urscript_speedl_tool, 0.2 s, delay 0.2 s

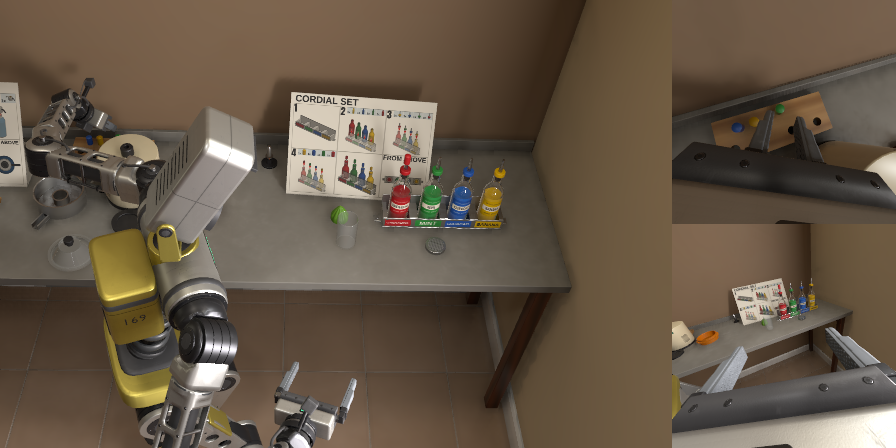R 57 1287 739, 33 16 93, 94 -7 -32, 110. L -583 1467 1659, 29 81 51, 88 -1 -48, 29. Base. Camera 1588, 5 75 66, 100 -6 0

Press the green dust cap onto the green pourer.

speedl(in_tool([0.000, 0.000, 0.000, 0.00, 0.00, 0.00]), a=5) # right
rq_move(0) # right
speedl(in_tool([-0.002, 0.002, -0.001, 0.00, 0.00, 0.00]), a=5) # left
rq_move(188) # left
set_base([0.000, 0.000, 0.00])
